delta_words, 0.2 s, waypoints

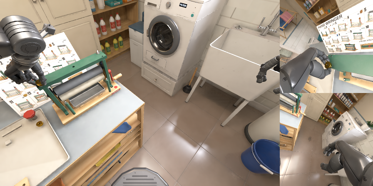R 396 277 264, 0 100 0, -34 0 94, 33, tips 15 23 125, 24 70 126, 6 71 126, -10 40 66, -21 39 60. L -390 347 343, -1 100 0, 98 1 -19, 18, tips 15 -30 124, 24 -65 126, 6 -63 124, -10 -40 61, -20 -39 55. Base. Head 0 50. Camera 1439, 0 77 64, 100 0 0

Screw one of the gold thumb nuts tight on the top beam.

R left 1 tipaway 1 open 1t500499500m501500500r500500500l500501499 L cw 27 close 14t502479493i498512497m500509496r500500497l500500498 B500501499 E501497
